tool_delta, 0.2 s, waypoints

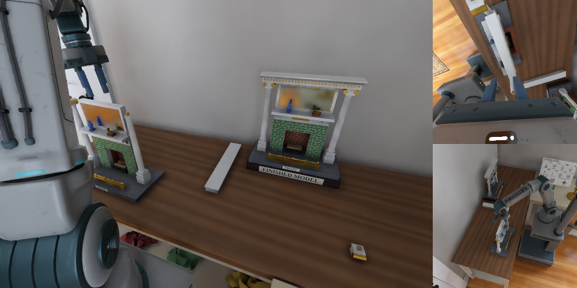R -363 184 619, 16 98 -13, 61 0 79, 35. Base. Camera 525, -1 52 85, 100 2 0

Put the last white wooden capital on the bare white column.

R445514511502500510500 B500500500
